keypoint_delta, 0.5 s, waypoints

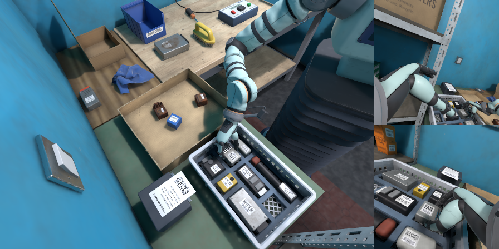R 99 577 249, 23 89 -38, -83 -2 -55, 26, tips 11 13 104, 12 63 105, 5 38 52. L 393 320 54, -69 37 62, 71 18 68, 81, tips 13 10 103, 18 -89 104, 3 -89 105. Base. Camera 1525, -6 84 53, 100 7 0

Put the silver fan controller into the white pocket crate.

R500511500487500492512501509t501518497i502483496m500500500 L500500500500500500500500500 B500500500
